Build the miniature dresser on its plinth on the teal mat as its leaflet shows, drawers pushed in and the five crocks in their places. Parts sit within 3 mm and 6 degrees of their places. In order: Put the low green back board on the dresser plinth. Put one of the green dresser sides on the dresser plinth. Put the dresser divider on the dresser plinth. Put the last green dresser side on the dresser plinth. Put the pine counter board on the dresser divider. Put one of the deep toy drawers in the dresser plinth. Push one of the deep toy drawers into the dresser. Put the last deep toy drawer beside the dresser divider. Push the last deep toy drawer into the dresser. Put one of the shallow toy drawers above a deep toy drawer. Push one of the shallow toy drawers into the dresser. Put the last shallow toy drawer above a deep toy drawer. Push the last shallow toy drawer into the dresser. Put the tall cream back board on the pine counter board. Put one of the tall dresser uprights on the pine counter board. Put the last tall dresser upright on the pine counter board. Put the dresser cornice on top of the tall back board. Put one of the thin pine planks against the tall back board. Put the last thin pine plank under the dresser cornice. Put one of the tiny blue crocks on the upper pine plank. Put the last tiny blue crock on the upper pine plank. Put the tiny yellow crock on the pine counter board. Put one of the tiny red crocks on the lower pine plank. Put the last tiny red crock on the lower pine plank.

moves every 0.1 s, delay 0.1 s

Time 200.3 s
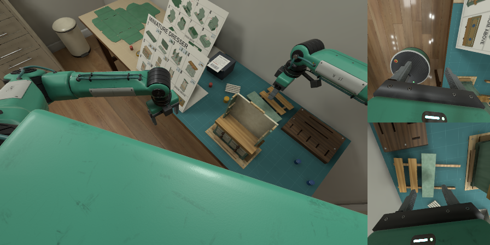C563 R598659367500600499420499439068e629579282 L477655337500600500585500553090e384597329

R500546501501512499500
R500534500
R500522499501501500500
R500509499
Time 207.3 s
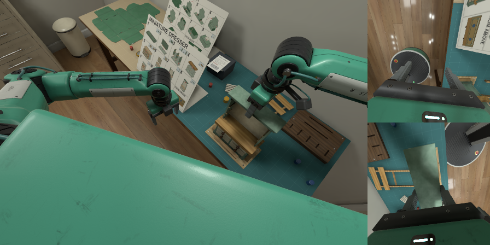C563 R555623326499600500425499434056e636564279 L478655337500600500585500553090e385598329

R500504499
R500505499
R500505499
R500504499
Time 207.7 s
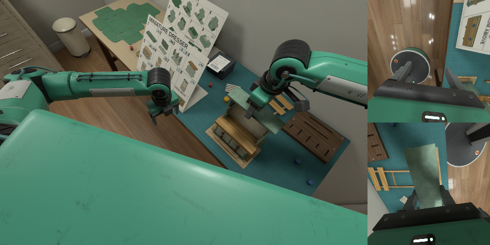C563 R555625326499600500425499434056e636565279 L478655337500600500585500553090e385598329

R500504498
R500503498500499500500
R500499499500500500500
hold
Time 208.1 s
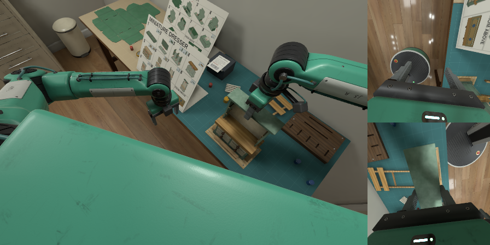C563 R556626326500600500425500434056e636566279 L478655337500600500585500553090e385598329

hold
hold
hold
hold
R500499498500500500512
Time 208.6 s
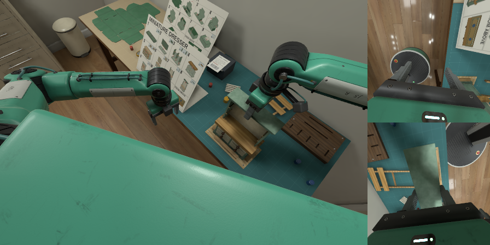C563 R555625326500600500425500434056e636566279 L478655337500600500585500553090e385598329

hold
hold
R500492499
R500480499
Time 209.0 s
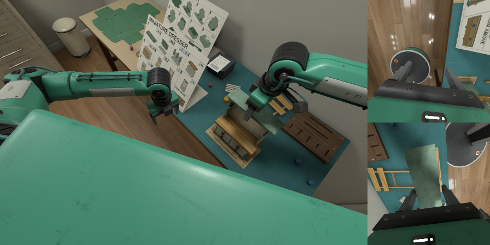C563 R555625326500600500425499434068e636565279 L478655337500600500585500553090e385598329

R504474502
R511476507
R523486515
R536498524500501500500
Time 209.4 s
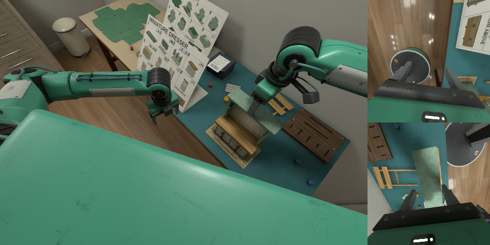C563 R559616328500600500425500434068e638560277 L478655337500600500585500553090e385598329

R545506531500502500500
R550509534500503500500
R552509535500503500500
R553509536500503500500
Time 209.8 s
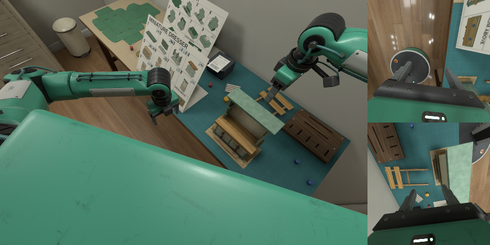C563 R582619345499600499422498437068e641561272 L477655337500600500585500553090e384598329

R552510536501503499500e498500503
R551513536501504499500
R548521533501504499500
R542533529501504499500
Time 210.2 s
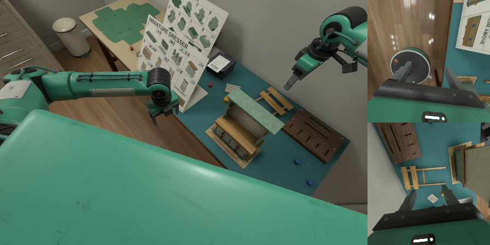C563 R602624359499600499419499441068e639563275 L477656337500600500585500553090e384598329

R533545522501504499500
R521555515501503500500
R512562509501503499500
R506564504501503499500
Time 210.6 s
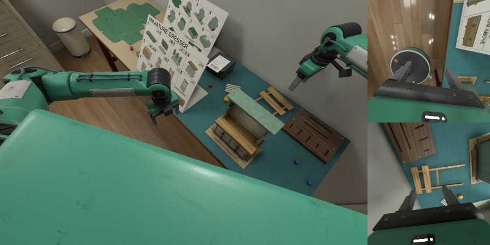C563 R615646368499600499416499445068e634573279 L477655337500600500585500553090e384598329

R502562501
R500557500501502500500
R499546500
R498533500
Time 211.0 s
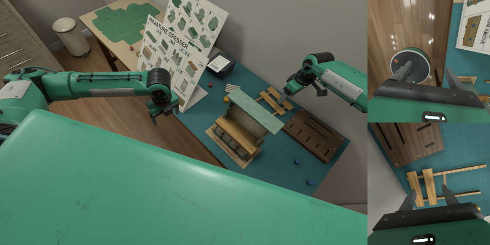C563 R616672369499600499414499448068e627585282 L477655337500600500585500553090e384598329

R498519499
R499507498500500499500
hold
hold
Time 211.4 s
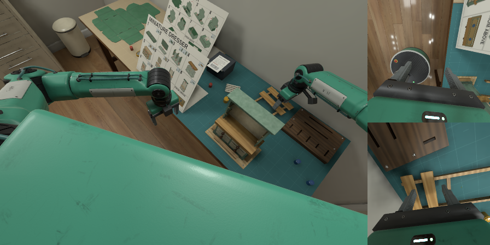C563 R616679369500600499415499448068e625588283 L477655337500600500585500553090e384598329

R499500500501500500479
R498506500
R498512500
R498515500
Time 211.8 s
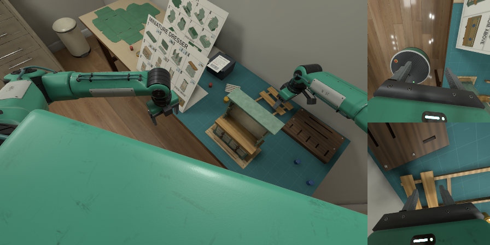C563 R616681369500600500415500448047e623590284 L477655337500600500585500553090e384598329

R499513499
R500507498
hold
hold
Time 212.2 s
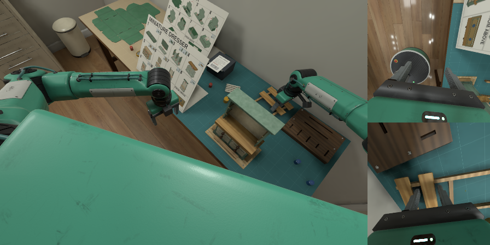C563 R616686369500600500415500448047e622592284 L477655337500600500585500553090e384598329

R500499499500499500460
R500499499500499500460
R499499499500500500460
R499499499500500500490
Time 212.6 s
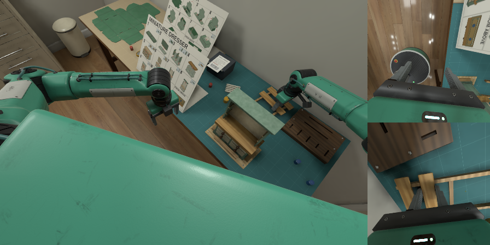C563 R616686369500600500415500448034e621592284 L477656337500600500585500553090e384598329

R500497499500500500490
R500490499500500500490
R500481499
R499470499
